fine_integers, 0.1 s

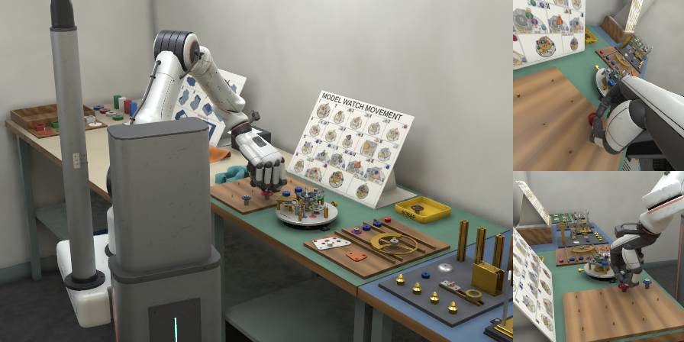R 387 -475 34, 0 0 -100, -89 -47 0, 0, tips 24 52 155, 26 77 157, 9 62 100, -14 58 89, -30 56 80. Base. Camera -1591 372 872, 87 -36 -34, -38 -92 0
38664,-47455,3394,26871,-16238,-35,0,2428,5197,15479,2643,7732,15709,934,6179,9961,-1370,5753,8865,-3048,5635,8015,0,0,0

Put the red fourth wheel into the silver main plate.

38678,-47405,4145,26875,-16231,-42,20,2524,5831,15217,2745,7279,15434,931,6172,9686,-1424,5817,8659,-3043,5741,7768,14,1,0
